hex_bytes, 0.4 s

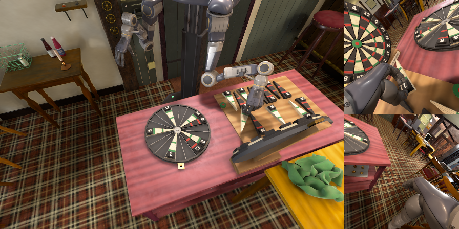R -311 703 942, 0 100 0, -50 0 -86, 96, tips 15 -12 123, 21 106 124, 4 106 125, -13 107 122, -28 104 102. L 398 784 579, 0 100 0, 35 0 94, 21, tips 15 -28 124, 23 -63 126, 7 -64 125, -10 -42 56, -22 -42 51. Base. Camera 887, -2 82 58, 100 3 0

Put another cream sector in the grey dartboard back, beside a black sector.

8008008008008008000008008008008008008008008008008008008008008008009E466D80580F806B99F02800800800800800800800800800800800800800800800800800800
